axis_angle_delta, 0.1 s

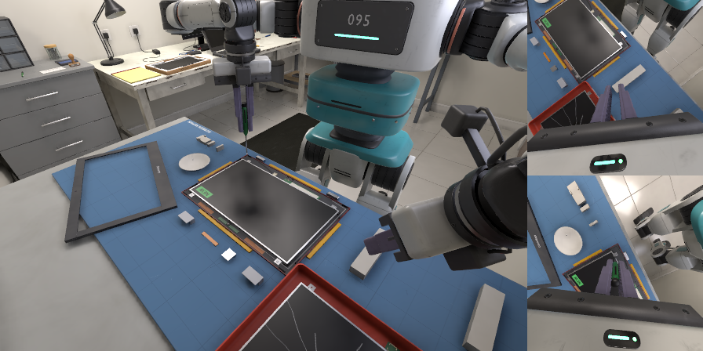R 321 -193 125, 0 -1 -100, -72 70 -1, 13. L 493 212 119, -30 -40 -87, -80 60 0, 16. Base. Camera 793 226 443, -63 -48 -61, -59 80 -2

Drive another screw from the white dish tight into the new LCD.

right position: -0.2 0.1 -1.3; rotation: 0.03 0.02 1.00 15.5; gripper: 0.0
left position: 0.0 0.0 0.0
base: 0.0 0.0 0.0
